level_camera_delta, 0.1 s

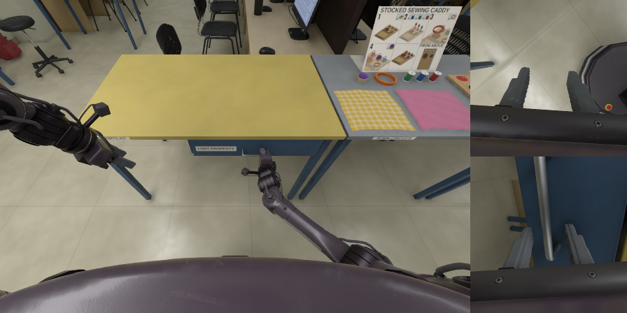R 126 700 495, 0 40 92, -1 -92 40, 40. L -322 451 304, 24 94 25, 72 0 -69, 47. Base. Head 0 55. Camera 740, 0 82 57, 100 0 0

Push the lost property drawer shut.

R500492480500500500504 L500500500500500500521 B500500500
